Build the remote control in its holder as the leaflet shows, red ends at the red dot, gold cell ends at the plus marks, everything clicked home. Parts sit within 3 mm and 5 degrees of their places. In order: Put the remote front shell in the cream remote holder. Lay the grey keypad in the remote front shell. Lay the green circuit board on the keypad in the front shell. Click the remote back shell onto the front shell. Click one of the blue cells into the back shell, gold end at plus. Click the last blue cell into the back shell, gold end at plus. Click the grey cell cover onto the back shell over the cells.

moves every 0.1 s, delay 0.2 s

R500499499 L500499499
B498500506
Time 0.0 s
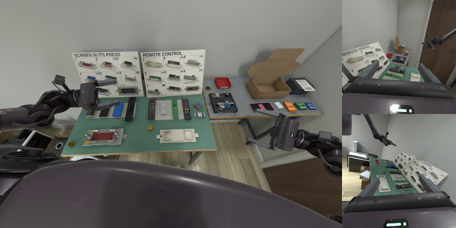C557 R582599300410508542535459584110e633536211 L447586331594507533533503406110e377525250

B492499521
R499499498 B485498539
B479498551
B477498555
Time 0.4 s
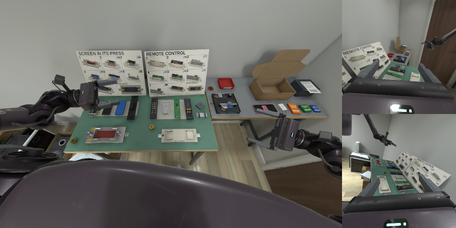C557 R582599300410508542535459584110e632536210 L447586331594507533533503406110e377525249

B479498551
B485499539
B493499521
hold
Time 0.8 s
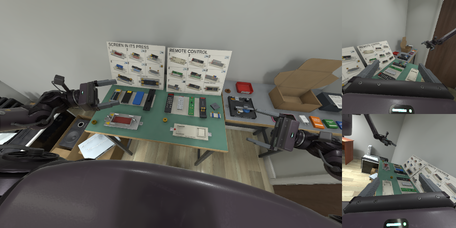C557 R583598300409508542535458584110e633536211 L447585331594507533533503406110e378524251

hold
L501500500
hold
hold
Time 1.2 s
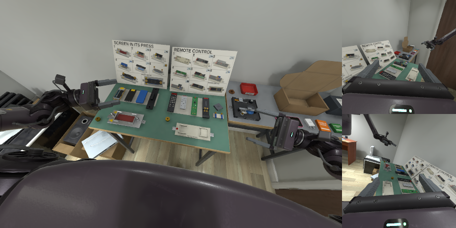C557 R582599300410508542535459584110e632536211 L447586331594507533533503406110e377525250

hold
hold
hold
R493502505497503500460
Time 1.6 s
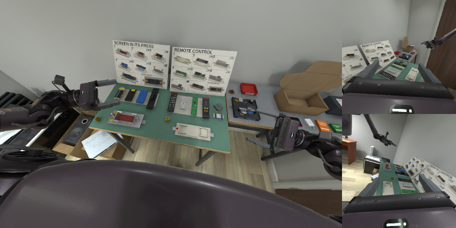C557 R582599300409508542535459584110e633536211 L447585331594507533533503406110e377525250

R484505511495508500460
R473509518491513499460
R464512525488517499500
R459514529486520499460
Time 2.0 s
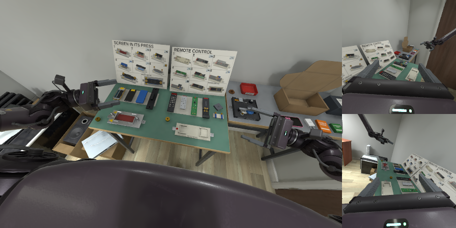C557 R577601304413510549542463583110e632536211 L447586331594507533533503406110e377525250

R458516530485521499473
R459516530485522499500
R459516530485522499500
R459516529485521499500
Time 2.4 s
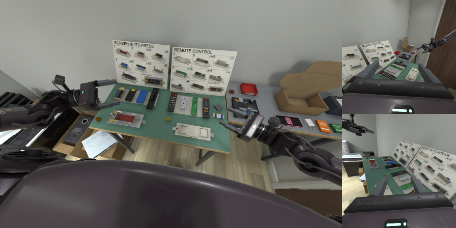C557 R560607317431524568565480573066e634543212 L447586331594507533533503406110e377525250

R459515528485521499500
R459515528485522499500
R459516527484522499500e459573552
R459516527484521499500
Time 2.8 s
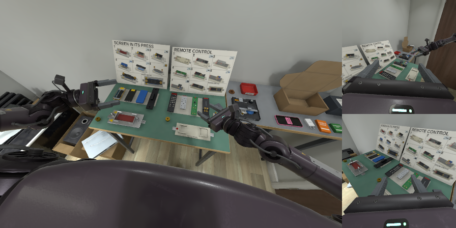C557 R541615330456542580586493551066e630572221 L447586331594507533533503406110e377525250

R459516527485521499500
R459515525485521499500
R458515524485521500500
R459515523485521500500
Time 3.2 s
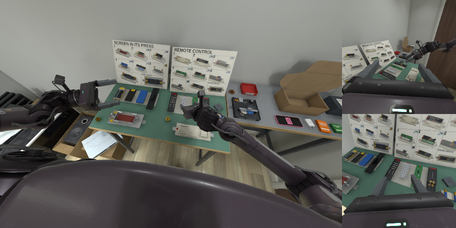C557 R525621341479559578597500525066e608600245 L447586331594507533533503406110e378525250

R463514521486520499500
R472512515489516499500
R483510511492512500500
R492514513
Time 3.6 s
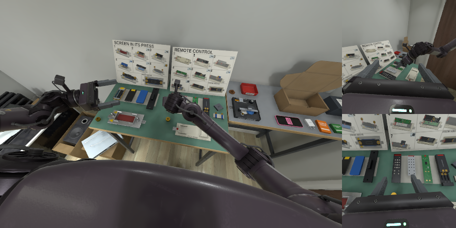C557 R506629353506577564600500491066e577608264 L447586330594507533533503406110e378524250

R496518516499502500500
R499519515
R501515512
R502509505
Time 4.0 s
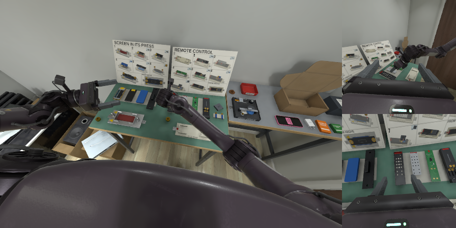C557 R502635359511580559598499482066e566605271 L447586330594507533533503406110e378524250

hold
hold
hold
R501499499
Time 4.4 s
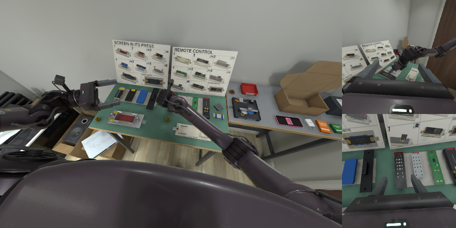C557 R502640362511580559598499482066e565604272 L447586330594507533533503406110e378524249

R501499499
R501498498
hold
hold
L501499498
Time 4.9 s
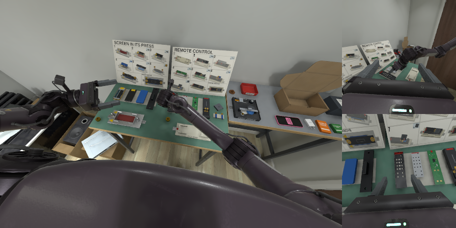C557 R502639362511580559598499482066e565604272 L447586330594507533533503406110e378524249

R501499499
R502503502500500500494
R503508506
R504516511e496499502
R505523516501499501500
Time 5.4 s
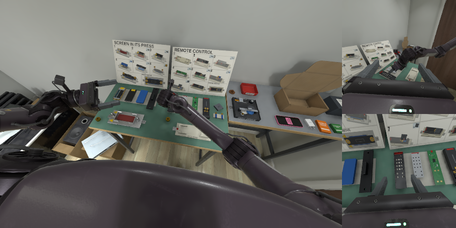C557 R502641363511580559598499482065e565604272 L447586330594507533533503406110e378524250

R505527518
R506526519
R505523516
R504517512
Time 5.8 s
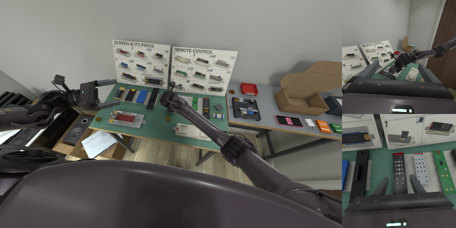C557 R504651370510580559599500483060e563603273 L447585330594507533533503406110e378524249

R503513508
R503510507
R502506505
hold
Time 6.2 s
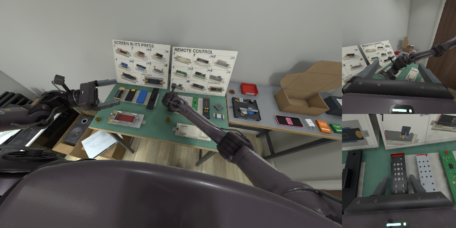C557 R506659376510580559599500483060e560600276 L447585330594507533533503406110e378524249

hold
R501499498500500500483
hold
hold
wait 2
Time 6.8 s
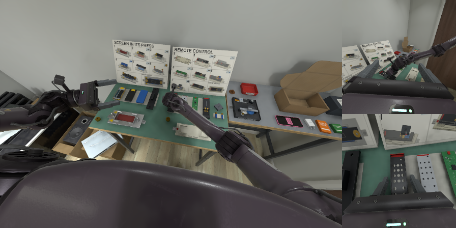C557 R506660377510580559599500483060e559600277 L447585330594507533533503406110e378524249

hold
R500499499500500500495
hold
hold
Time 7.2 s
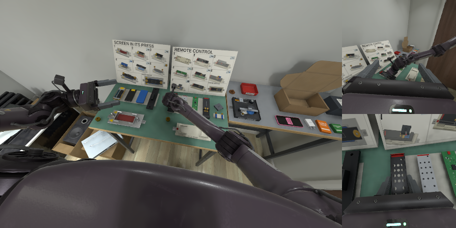C557 R506660377510580559599500483046e558600277 L447585330594507533533503406110e378524249

hold
R501488498
R502478497500499501500
R506474491500495501500
R510476483500489500500
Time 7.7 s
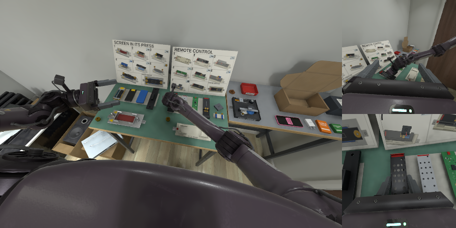C557 R506660377510580559599500483046e559599277 L447585330594507533533503406110e378524249

R513484477500482500500e529515478
R515494472500476500500e531517472
R517499469500473500500e531515471
R517500467500473500500e529511472
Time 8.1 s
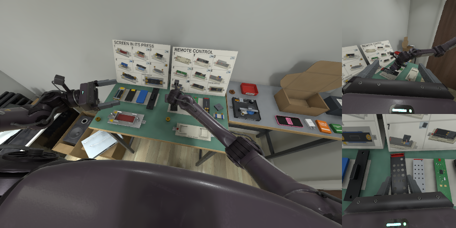C557 R509649371500580560600501500046e570604271 L447585330594507533533503406110e378524249

R517500466500473500500e526506474
R517500465500473500500
R518501465500473500500
R518501464499473500500
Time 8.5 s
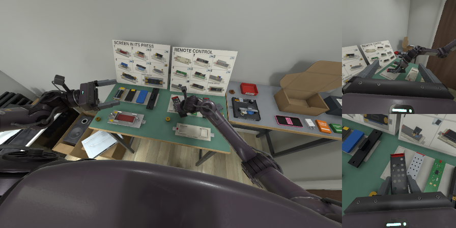C557 R516649357476580555592500540046e583609258 L447586330594507533533503406110e378524250

R518500463499473500500
R518500463499473500500e523491491
R519500463499473501500e520491493
R519500464499473501500e520488496
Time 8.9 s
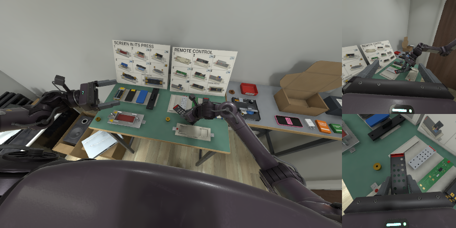C557 R524649342457580542568499573046e596607251 L447586330594507533533503406110e378524250

R517500467499474500500e522481502
R514501472499476500500e522477506
R512504479500483500500e517482505
R509507486500491500500e510490501
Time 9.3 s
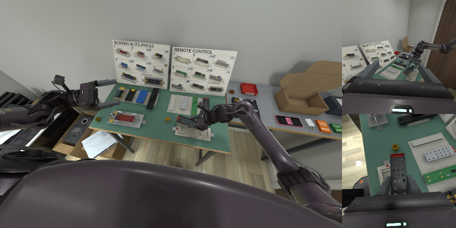C557 R531649328445580523539500592046e606601248 L447585330594507533533503406110e378524250

R505511492
R502513496
R501509497
R501503499500500500500
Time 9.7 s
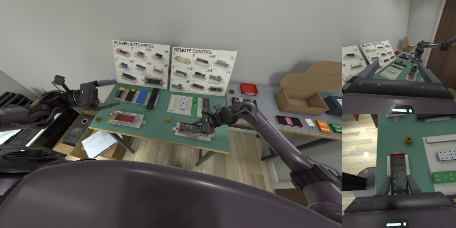C557 R535653320441580510518500598046e611596248 L447586330594507533533503406110e378524250

R502500499
R501499499
R501500499
R500503499
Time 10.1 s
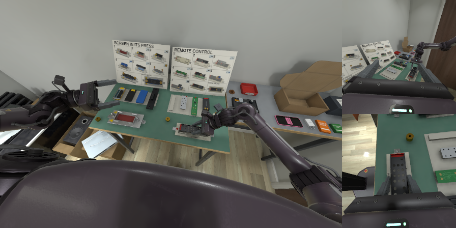C557 R536655320441580510518501598046e611597247 L447586330594507533533503406110e378524250

R500507499501499500500
R500508499
R500507498500500500511
hold
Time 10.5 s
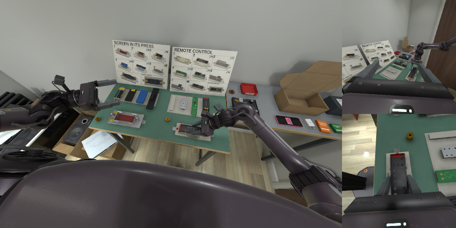C557 R535657320441580510517500599046e610597247 L447586330594507533533503406110e378524250

R501501499
hold
hold
hold
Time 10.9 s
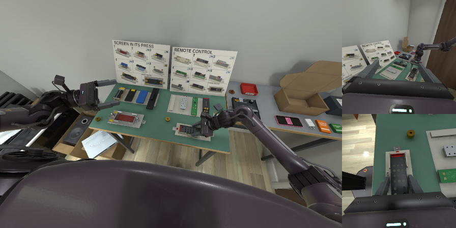C557 R535659320441580510517500599051e610598247 L447586330594507533533503406110e378524250

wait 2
R500489499
R500479501500500500503
R498476508500505500500
R496478515500512500500
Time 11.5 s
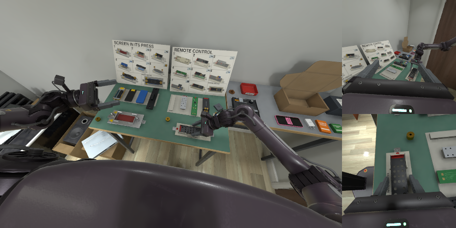C557 R535656320441580510517500599057e610597247 L447586330594507533533503406110e378524250

R495484519500518500500
R494491521500523500500
R493495522500526501500
R494496525501526500500
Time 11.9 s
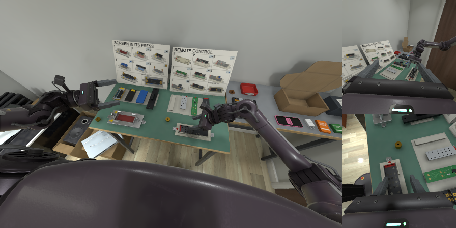C557 R533648327445580522538500593060e610597249 L447586330594507533533503406110e378524250

R495495526501526500500
R494496525500526500500e481512507
R494496525500526500500e478513510
R495495525501525500500e478511512
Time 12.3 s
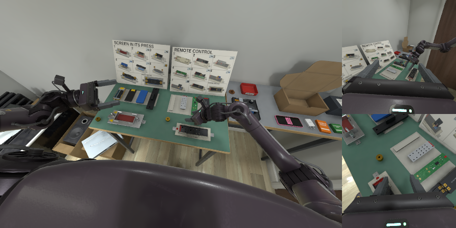C557 R530646339458580542571500570060e606601249 L447586331594507533533503406110e378524250

R495495525501525500500
R495495524500526500500
R495496524500526500500
R495495524501526499500
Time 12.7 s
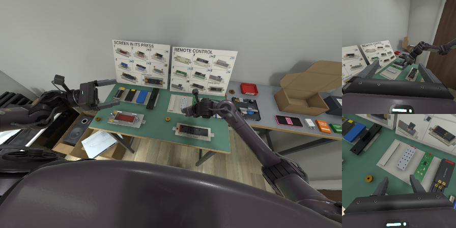C557 R528644349474580554591500542060e596605254 L447585330594507533533503406110e378524250

R496496521500526499500
R497496519500524500500
R498499517501519500500
R499503515501512500500
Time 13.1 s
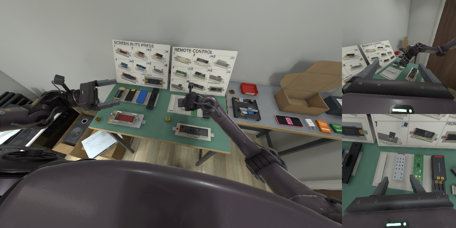C557 R525643360498581559600500503060e585606262 L447585330594507533533503406110e378524249

R501508513500506500500
R502511511
R502507507
hold
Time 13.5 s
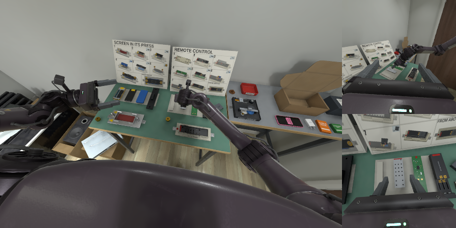C557 R525646368511581558598500482060e579603269 L447585330594507533533503406110e378524249

R500499498
hold
hold
hold
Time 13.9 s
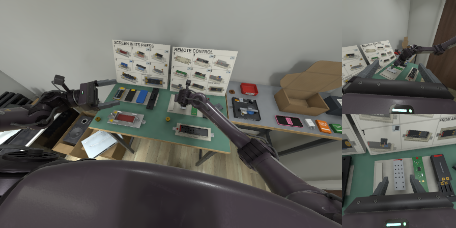C557 R525647369511581558598500482060e579602271 L447585330594507533533503406110e378524249

R501505503501500500494
R502510507
R503515510
R502517512
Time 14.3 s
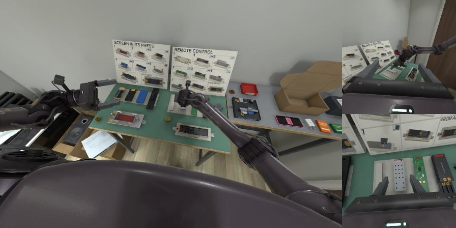C557 R525649370511580559598500482060e579602271 L447585330594507533533503406110e378524249

R502516511
R502512509
R502510506
R502508505
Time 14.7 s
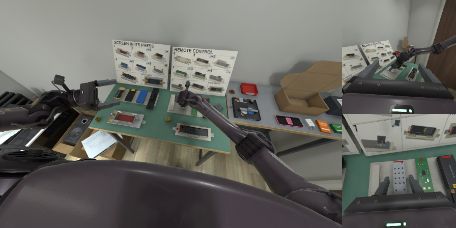C557 R525656376511580559598500482054e577599274 L447585330594507533533503406110e378524249

R502504502
R501500500
hold
R501499498500500500483
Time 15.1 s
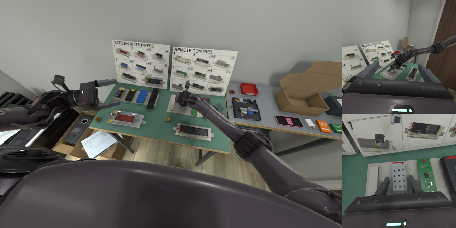C557 R526659378511580559598500482054e575598276 L447585330594507533533503406110e378524249

hold
hold
R501499499
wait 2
R500499499500500501496
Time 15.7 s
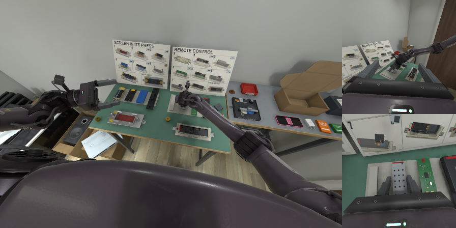C557 R526659378511580559598500482044e575598276 L447585330594507533533503406110e378524249

hold
R501499498500500500500
hold
R501499499
R501497499
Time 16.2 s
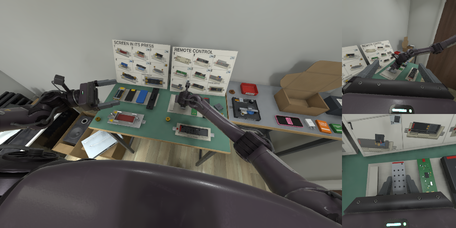C557 R526659378510580559598500483039e575599276 L447585330594507533533503406110e378524249

R501488499
R501479497500499500500
R501475490500494500500e508504492
R503476482500489500500
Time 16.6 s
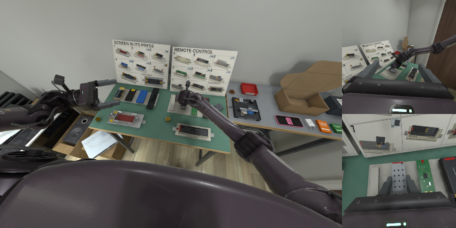C557 R526657378510580559598500482039e575598276 L447585330594507533533503406110e378524249

R503485476500482500500
R502495473500476500500
R502500470500473500500
R503500467500473501500
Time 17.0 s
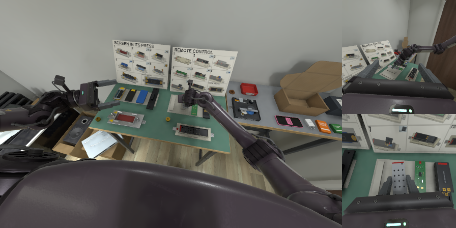C557 R526648371500580560600500500039e583601270 L447586330594507533533503406110e378524249

R503500465500473501500
R502500465499473500500
R502501465499473500500e521495486
R503501464500473500500e520494486
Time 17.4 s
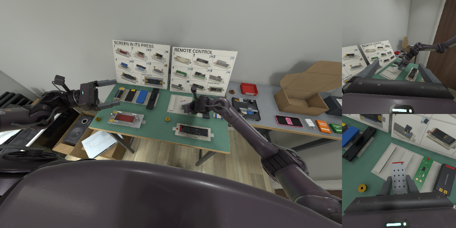C557 R527648355474580554590500544039e596601261 L447586330594507533533503406110e378524250

R504501463500472500500e519491488
R504500464499472501500
R504500464499473501500
R504500464500473500500
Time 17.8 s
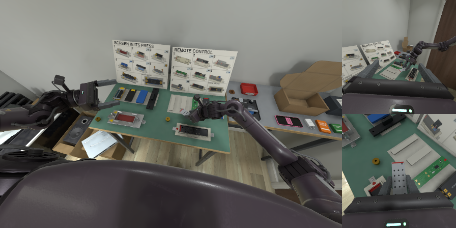C557 R529648340454580539564499577039e606598254 L447586330594507533533503406110e378524250

R504501468500474500500
R504501473499477500500
R504503479499484500500
R503506485500491500500
